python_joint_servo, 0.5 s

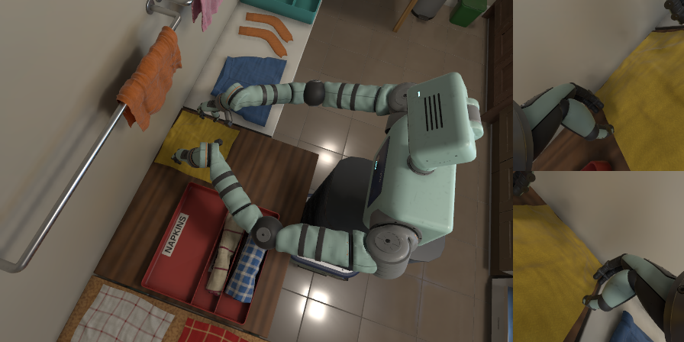R joints 69 23 -34 61 48 -82 60, 710 -116 60, 5 0 -100, 100 0 5, 33, tips 13 17 104, 18 62 105, 3 62 105. L joints 77 24 -50 55 57 -74 64, 716 87 60, 4 0 -100, -100 4 -4, 33, tips 12 -17 104, 18 -62 106, 4 -63 105. Torso joints 202. Base. Camera 424 425 1024, 4 -38 -92, -95 -31 8
right.servo_j([1.209, 0.393, -0.587, 1.062, 0.844, -1.425, 1.051])
right.gripper.move(0.033)
right.move_thumb(0.013, 0.017, 0.104)
right.move_index(0.018, 0.062, 0.105)
right.move_middle(0.003, 0.062, 0.105)
left.servo_j([1.351, 0.426, -0.874, 0.961, 1.001, -1.290, 1.114])
left.gripper.move(0.033)
left.move_thumb(0.012, -0.017, 0.104)
left.move_index(0.018, -0.062, 0.106)
left.move_middle(0.004, -0.063, 0.105)
torso.move(0.202)
base.move(0.000, 0.000, 0.000)

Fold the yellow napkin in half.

right.servo_j([1.209, 0.343, -0.617, 0.945, 0.765, -1.317, 1.060])
right.move_thumb(0.013, 0.016, 0.104)
left.servo_j([1.344, 0.357, -0.896, 0.820, 0.939, -1.154, 1.056])
left.move_thumb(0.013, -0.017, 0.104)
left.move_index(0.018, -0.062, 0.105)
left.move_middle(0.004, -0.062, 0.105)
